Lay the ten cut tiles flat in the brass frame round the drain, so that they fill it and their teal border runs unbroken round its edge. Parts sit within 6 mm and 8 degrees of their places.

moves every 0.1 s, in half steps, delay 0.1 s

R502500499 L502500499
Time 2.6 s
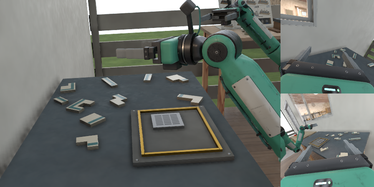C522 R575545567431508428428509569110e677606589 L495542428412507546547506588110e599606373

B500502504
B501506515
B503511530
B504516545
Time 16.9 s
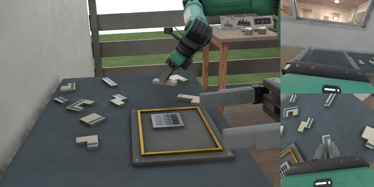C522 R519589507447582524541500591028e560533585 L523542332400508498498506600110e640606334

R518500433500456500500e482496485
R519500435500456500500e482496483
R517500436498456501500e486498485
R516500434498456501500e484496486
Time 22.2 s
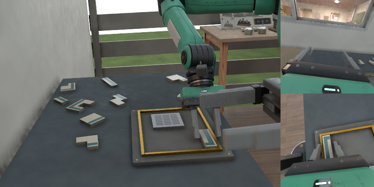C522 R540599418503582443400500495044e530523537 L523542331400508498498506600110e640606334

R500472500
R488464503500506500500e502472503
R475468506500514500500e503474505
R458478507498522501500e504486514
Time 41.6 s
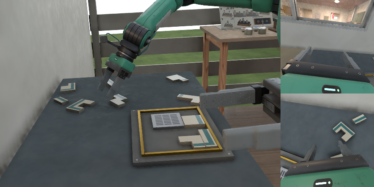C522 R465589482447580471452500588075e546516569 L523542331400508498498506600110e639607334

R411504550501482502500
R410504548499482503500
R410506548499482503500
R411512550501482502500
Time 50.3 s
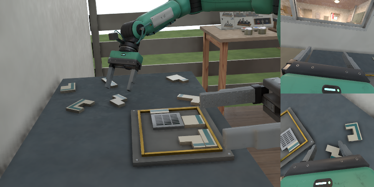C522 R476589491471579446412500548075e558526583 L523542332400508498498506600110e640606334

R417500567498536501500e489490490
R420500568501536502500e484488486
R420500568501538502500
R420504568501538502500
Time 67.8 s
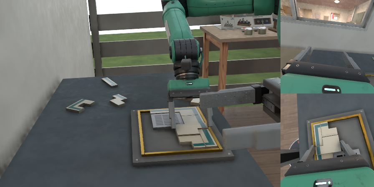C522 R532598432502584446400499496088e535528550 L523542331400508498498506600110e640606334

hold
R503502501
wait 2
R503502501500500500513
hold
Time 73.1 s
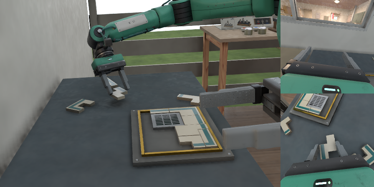C522 R480593495533580450416500445058e543534564 L523542332400507498498506600110e640606334

R523488453498536501500e522494531
R524492450498536501500e518494526
R525494449498538501500
R525494449500538500500
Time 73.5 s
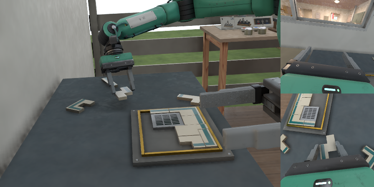C522 R484590486519580443405500468058e547532571 L523542332400508498498506600110e640606334

R524496450499538498500
R524496450499538498500
R524496450498538501500
R525496449498538501500
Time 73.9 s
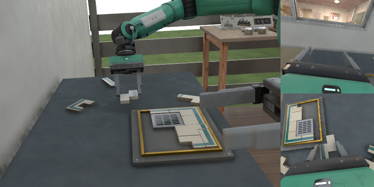C522 R490589473500580440400500500058e550529575 L523542332400508498498506600110e640606334

R525496449500538500500
R525498449500538500500
R525498449500538500500e479460478
R524500450499538498500e477462470 Le500500500
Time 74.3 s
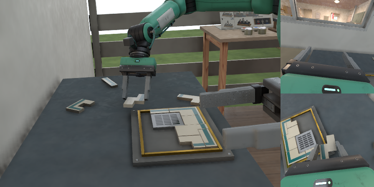C522 R494589464485580442403499524058e549524573 L523542332400508498498506600110e640606334

R525500449500538500500e473474463
R524504450502538499500
R524500450500540500500
R524502450500540500500
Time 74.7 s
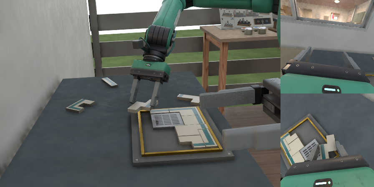C522 R499589453470580448413499550058e543519566 L523542331400508498498506600110e639607334

R523500449498540501500
R523502449498540501500
R524502450500538500500e466526429
R524502450500538500500e465516420
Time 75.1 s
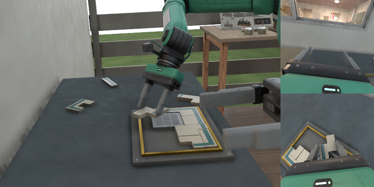C522 R504590442456580459431499572058e537525555 L523542331400508498498506600110e639606334

R524504450500538500500
R524506450500538500500
R523504449500540500500
R523504449500538500500
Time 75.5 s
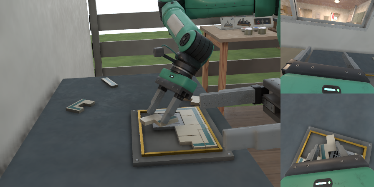C522 R509590431446580473454499589058e531530537 L523542331400508498498506600110e639607334

R524506450500538500500
R523508453500536500500
R521508457499532503500
R517510466499526503500
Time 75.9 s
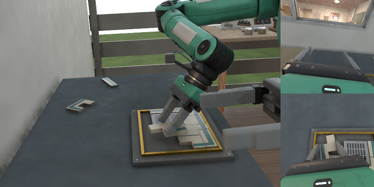C522 R513591421441580489480499598058e528535516 L523542331400508498498506600110e639607334

R514516477500518500500e502512450
R507518489500512500500
R504510495
hold
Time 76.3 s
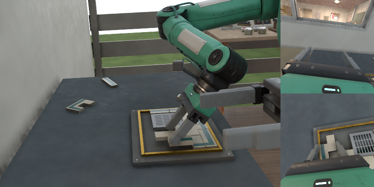C522 R516595415439579498495499600058e528538505 L523542331400508498498506600110e639607334

hold
hold
R501502502
R502504503
R502506503
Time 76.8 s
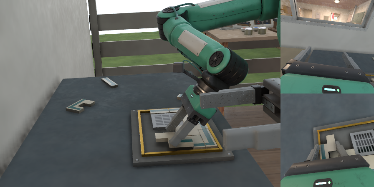C522 R516595415439579498496499600058e528539505 L523542331400508498498506600110e639607334

R504506502497500499500
R504508502
R505508504
R503508505
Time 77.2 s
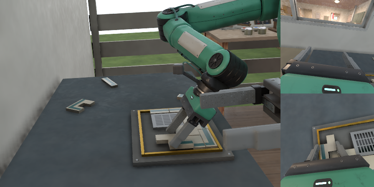C522 R516596415439579497496500600058e529540506 L523542331400508498498506600110e639607334

R502508503
R503510501
R503508501
R503506501
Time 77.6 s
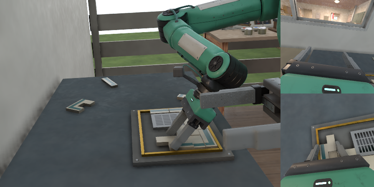C522 R516598415439579497496500600058e529541506 L523542331400508498498506600110e639607334

hold
hold
R501500502
hold
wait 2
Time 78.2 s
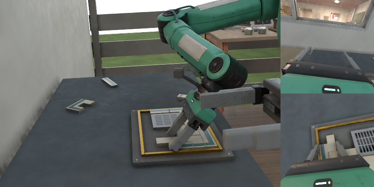C522 R516599415439579497496500600058e529541506 L523542331400508498498506600110e639607334

R503500501500500500513
hold
hold
R501488502
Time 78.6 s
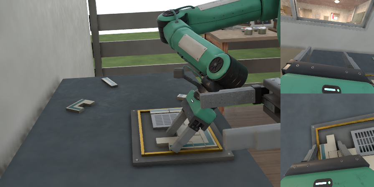C522 R517599415439579497496500600071e529541506 L523542331400508498498506600110e639607334

R502472503
R506464517500502500500
R510464536500506500500
R514472562500510500500
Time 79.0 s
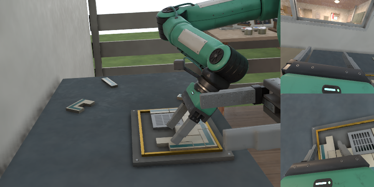C522 R517593418439579498497500600071e528539507 L523542331400508498498506600110e639607334

R520484582502514499500
R522490597501516497500e504492572
R524492605501518497500e505468577
R526494611501518497500e508458582
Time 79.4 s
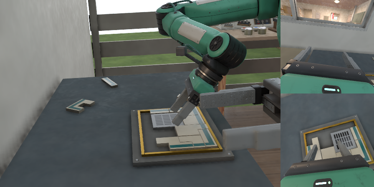C522 R521589435440580504507500600071e528537519 L523542331400508498498506600110e639607334

R526496611501518497500e514470585
R526498611501520497500e520480586
R527500613502520499500e522462582
R526506611502518499500e529468586
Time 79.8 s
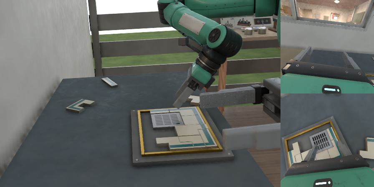C522 R525588459443581512520500598071e531530537 L523542331400508498498506600110e639607334

R526510611501520497500e538488596
R527516613500520496500e549506599
R526520611499518498500e557506597
R524524600499518498500e557502589
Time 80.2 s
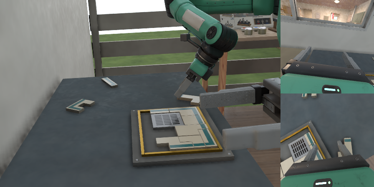C522 R530590482446582519534500594071e538527557 L523542332400508498498506600110e639607334

R522526590501516497500
R517526569502512499500
R513526548500508500500
R507518524500504500500
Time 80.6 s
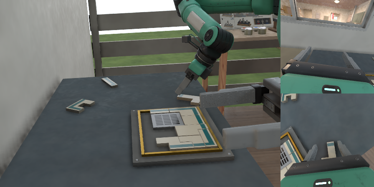C522 R533596500449582524543500590071e550528574 L523542332400508498498506600110e639607334

R505508509
hold
hold
R499510498500500500474
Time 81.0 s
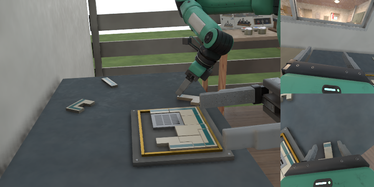C522 R534597502449582525544500590071e552530577 L523542331400508498498506600110e639607334

R499520498
R500526500
R500524500
R502516499
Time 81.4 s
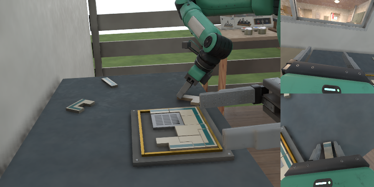C522 R534602502449583525544500590045e552532577 L523542332400508498498506600110e639607334

hold
hold
hold
R501500502500500500472
hold
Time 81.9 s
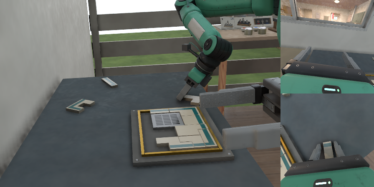C522 R534603502449582525544500590037e552533576 L523542332400508498498506600110e639607334

hold
hold
R503492501
R503476501e499480503
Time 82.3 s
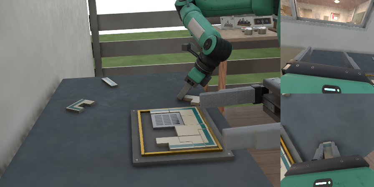C522 R534603502449583525544500590028e552533576 L523542332400508498498506600110e639607334

R496462490500498500500e491472494
R488456472500494500500e480472479
R477458451500490500500e467476462
R467464431500486500500e456478447
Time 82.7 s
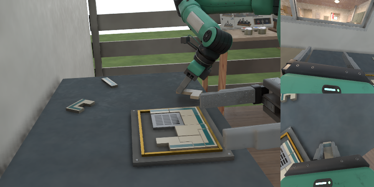C522 R532595498449583524541499591028e550528575 L523542332400508498498506600110e639607334

R459472417500482500500e451480436
R454478406500480500500e450484425
R454484402498478501500e455488427
R453492400498478501500
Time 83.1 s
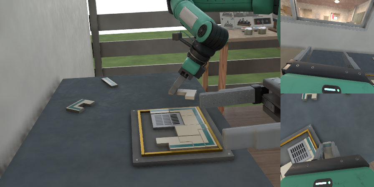C522 R523589479447583517529499596028e540524561 L523542332400508498498506600110e639606334

R452496403498478501500
R454502402498478501500
R454506402498478501500e472500423
R452510403500478500500e475498424
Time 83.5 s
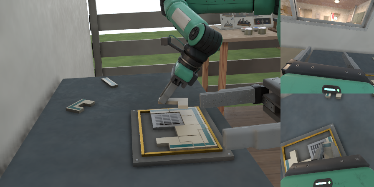C522 R512589455444583507512499599028e531524541 L523542331400508498498506600110e639606334

R455516408500480500500
R459524417498482501500
R468526435498486501500
R480524456498490501500
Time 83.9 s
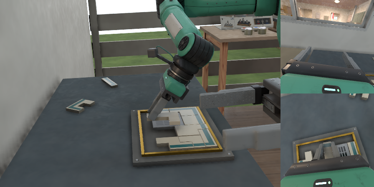C522 R504592439444583501500499600028e529526529 L523542331400508498498506600110e639607334

R490518476498494501500
R495510491
R500502500500498500500
hold
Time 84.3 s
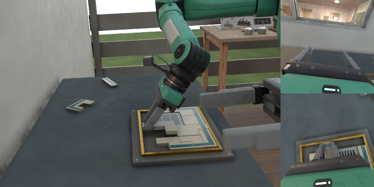C522 R501596434444583498496500600028e528529524 L523542331400508498498506600110e639607334

hold
R501504502
R501508502
R501510502
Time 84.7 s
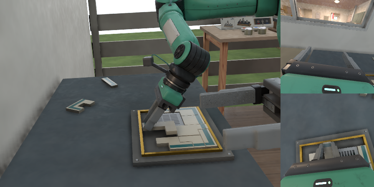C522 R501596434444583498496499600028e528529524 L523542331400508498498506600110e639607334

R504508500
R506506499
R504504500
R504504502
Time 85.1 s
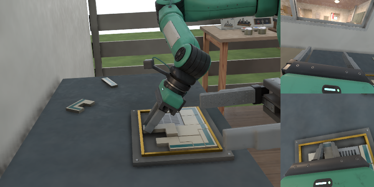C522 R502598434444583498496499600028e528530524 L523542331400508498498506600110e639607334

R502508503
R501510502
R501508502
R503506501e500498496
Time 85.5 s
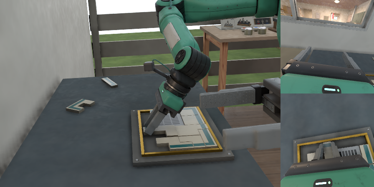C522 R502599434444583498496499600028e528531524 L523542331400508498498506600110e639607334

Re500496496
hold
hold
hold
R501500502
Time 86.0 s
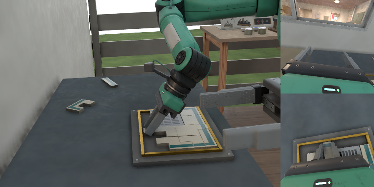C522 R502600434444583498496499600028e528530524 L523542331400508498498506600110e640606334

hold
hold
hold
R503500501500500500517
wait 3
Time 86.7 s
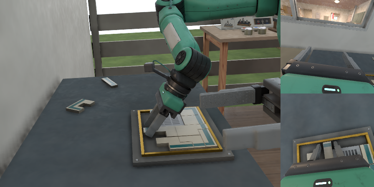C522 R502600434444583498496499600045e528530524 L523542331400508498498506600110e640606334

R501496502
R500482500
R499468505500502500500
R494460525500506500500
R488464549501512502500
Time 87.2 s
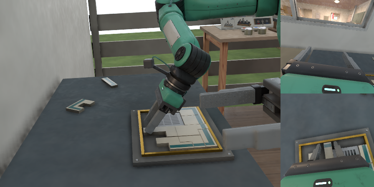C522 R502596434444583498496499600045e528528524 L523542331400508498498506600110e640606334

R479474574499520503500
R474488588498524501500e514484562
R470494600500528500500
R469494606501530502500
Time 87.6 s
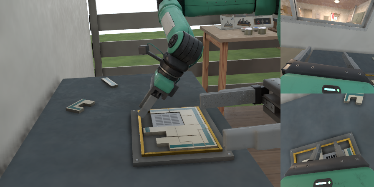C522 R497590448443582505509500600045e530525535 L523542331400508498498506600110e639607334

R470492608501530502500
R469494610501530502500
R468496609501530502500e528492560
R468498609501530502500e528490558
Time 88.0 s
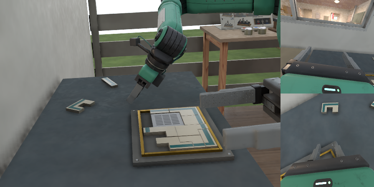C522 R490589471445582518531500595045e535524550 L523542331400508498498506600110e639607333

R468498609501530502500e530492557
R468500609501530502500
R468500609501530502500
R470502608501528502500
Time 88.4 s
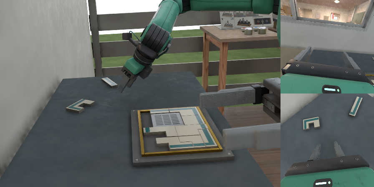C522 R482588494450581530551500586045e541523562 L523542331400508498498506600110e640606334

R469502606501528502500e526496538
R467504607501530502500
R467504607501530502500
R468508609501530502500
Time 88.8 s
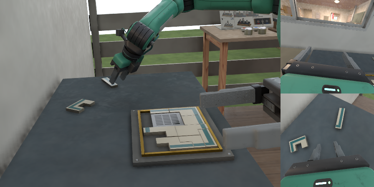C522 R474589519458581541570500571045e548523572 L523542331400508498498506600110e639607334

R469512610501530502500
R469518606503528501500e509504511
R471524595503526501500
R477524577501522502500
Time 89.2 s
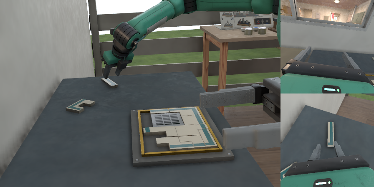C522 R467592540466580549582500557045e550524575 L523542332400508498498506600110e639607334

R485526556501516502500
R491520536501510502500
R497512514
hold
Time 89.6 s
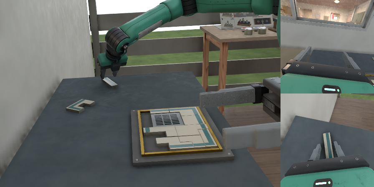C522 R463597553472580554589500546045e550527575 L523542332400508498498506600110e639607334

R502500499
hold
R503504501
R503512501
R504520500
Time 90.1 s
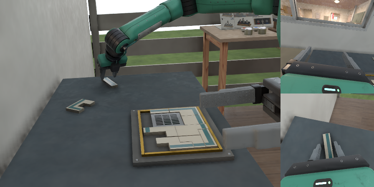C522 R463598553472579554589500546045e550527575 L523542332400508498498506600110e639607334

R502520499
R502514499
hold
hold
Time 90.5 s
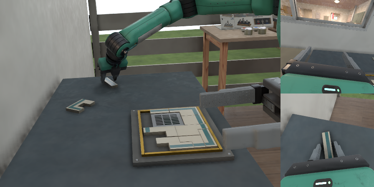C522 R463601553472579554589500546045e550529574 L523542332400508498498506600110e639607334

hold
hold
R501500502500500500472
hold
R502500499
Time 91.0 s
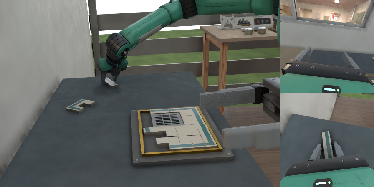C522 R463601553472579554589500546028e550529574 L523542332400508498498506600110e639607334

hold
R502496499
R503480501
R503464498500498500500
R506456487500492500500
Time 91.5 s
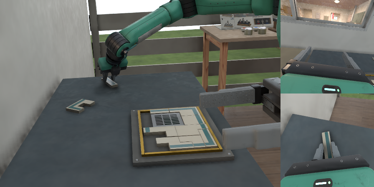C522 R463600553472579554589500546028e550529575 L522542332400508498498506600110e639607334

R510460478500484500500
R512470467500474500500
R517484459500468500500e515480517
R520492452500464500500e514484515
